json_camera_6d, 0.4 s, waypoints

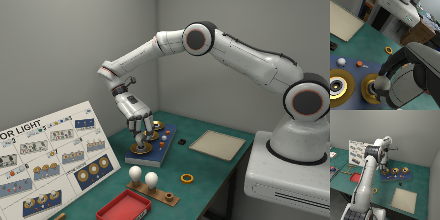R -101 109 1040, 3 92 38, 77 22 -59, 35, tips 21 35 176, 34 91 178, 9 92 178, -14 61 80, -31 59 72. Base. Camera 594, -1 -93 -37
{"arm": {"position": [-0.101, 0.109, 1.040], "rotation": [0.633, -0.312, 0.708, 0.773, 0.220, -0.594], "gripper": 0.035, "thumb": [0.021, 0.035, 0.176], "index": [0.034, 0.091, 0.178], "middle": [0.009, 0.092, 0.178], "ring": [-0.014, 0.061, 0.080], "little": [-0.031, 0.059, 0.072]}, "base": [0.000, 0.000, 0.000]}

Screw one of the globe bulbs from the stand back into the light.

{"arm": {"position": [-0.101, 0.108, 1.042], "rotation": [0.596, -0.312, 0.740, 0.803, 0.210, -0.558], "gripper": 0.040, "thumb": [0.021, 0.032, 0.176], "index": [0.034, 0.094, 0.178], "middle": [0.009, 0.095, 0.178], "ring": [-0.015, 0.061, 0.080], "little": [-0.030, 0.059, 0.073]}, "base": [0.000, 0.000, 0.000]}
